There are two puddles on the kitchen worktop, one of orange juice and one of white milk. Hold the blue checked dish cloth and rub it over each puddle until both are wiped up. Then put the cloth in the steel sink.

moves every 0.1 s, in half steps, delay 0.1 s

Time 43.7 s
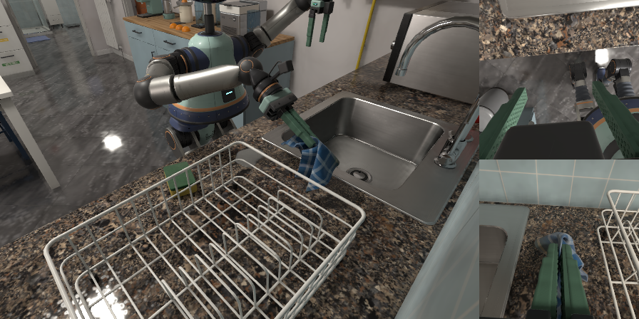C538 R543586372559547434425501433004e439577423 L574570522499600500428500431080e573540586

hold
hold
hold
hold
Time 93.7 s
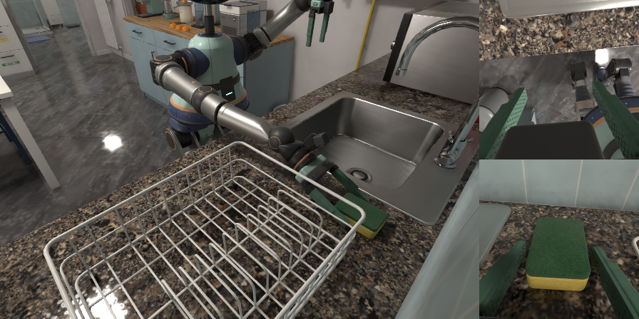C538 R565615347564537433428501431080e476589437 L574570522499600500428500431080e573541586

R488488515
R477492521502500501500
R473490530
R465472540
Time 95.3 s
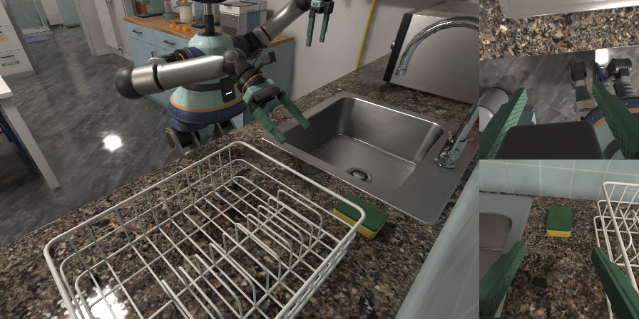C538 R534584379560549437428500431080e428570424 L574570522499600500428500431080e573541586

hold
hold
hold
hold
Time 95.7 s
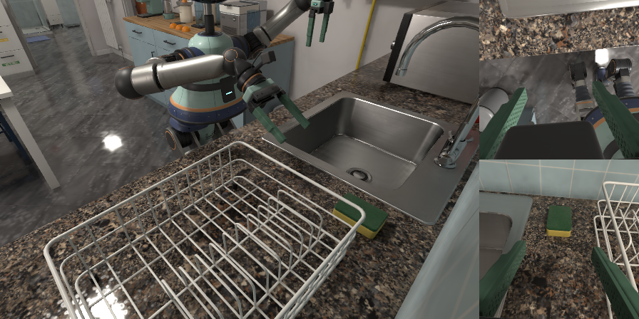C538 R534584379560550437428500431080e428570424 L574570522499600500428500431080e573541586

hold
hold
hold
hold
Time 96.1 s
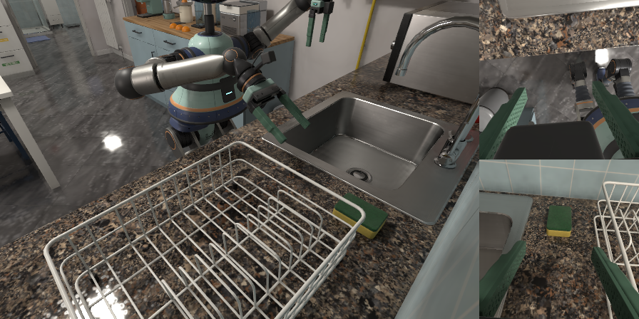C538 R534584379560550437428500431080e428570424 L574570522499600500428500431080e573541586

hold
hold
hold
hold
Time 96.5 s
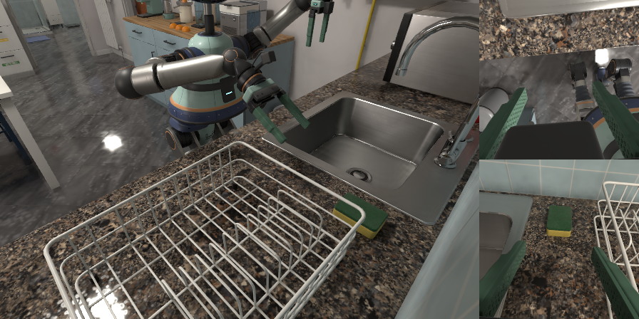C538 R534584379560550437428500431080e428570424 L574570522499600500428500431080e573541586

hold
hold
hold
hold
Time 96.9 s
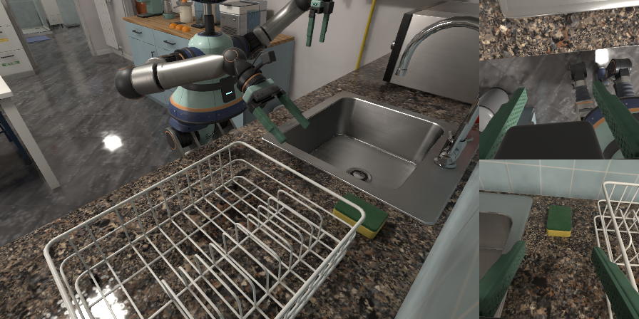C538 R534584379560550437428500431080e428570424 L574570522499600500428500431080e573541586

done
